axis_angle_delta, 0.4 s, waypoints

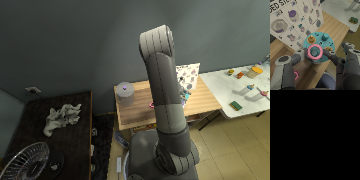R 549 -201 264, 44 -46 -77, -68 -73 5, 46, tips 0 -35 176, 30 95 176, 0 34 178, -30 97 176. Camera 12 157 1035, 57 1 -82, 1 -100 0

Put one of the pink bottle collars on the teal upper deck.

position: 0.0 0.1 -1.9; gripper: 3.1; thumb: 0.0 1.3 -0.4; index: 0.0 0.0 0.0; middle: 0.0 -2.1 -0.6; ring: 0.0 0.0 0.0
